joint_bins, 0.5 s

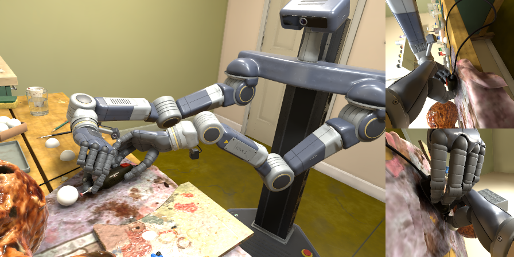R joints 26 78 -38 25 108 -79 -112, 726 -207 820, 57 40 -72, -7 89 44, 2, tips 14 34 125, 16 60 125, 6 44 66, -10 42 59, -22 41 54. L joints -44 56 11 64 -2 -49 -71, 640 -211 822, 85 -1 -52, -7 99 -14, 29, tips 15 -26 124, 20 -71 125, 4 -69 124, -12 -66 122, -28 -68 109. Torso joints 324. Camera 991 232 1175, -76 -53 -38, -60 79 10

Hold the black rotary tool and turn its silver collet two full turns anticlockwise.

126 151 82 152 96 135 150 24 129 125 128 127 129 128 128 128 134 128 127 133 128 127 130 128 129 128 128 128 127 128 37 128 128 128 128 128 128 128 128 128 128 128 128 128 128 128 126
